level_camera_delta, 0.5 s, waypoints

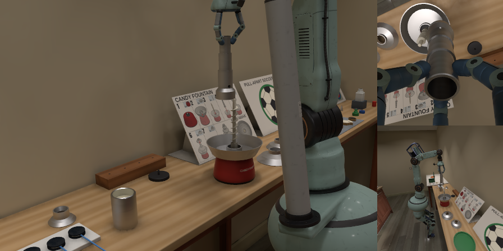R 118 65 1235, -1 100 0, -100 -1 8, 29, tips 0 -21 145, 20 12 146, -20 12 146. Base. Camera 1369, -1 27 96, 100 3 0

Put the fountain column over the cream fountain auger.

R536522557501501501485t500530482i462479470m538479470
